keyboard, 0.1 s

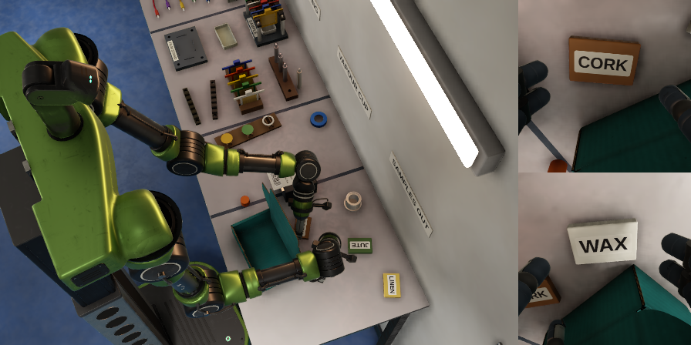R 99 1776 628, -12 99 3, -29 -1 -96, 89, tips 0 -54 145, 12 52 146, -12 52 146. L 44 1775 765, 0 100 0, -18 0 -98, 88, tips 0 53 145, 12 -52 146, -12 -52 146. Base. Camera 2707, -4 88 47, 100 5 0

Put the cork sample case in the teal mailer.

R> a3 f10 w1 x1 L> f10
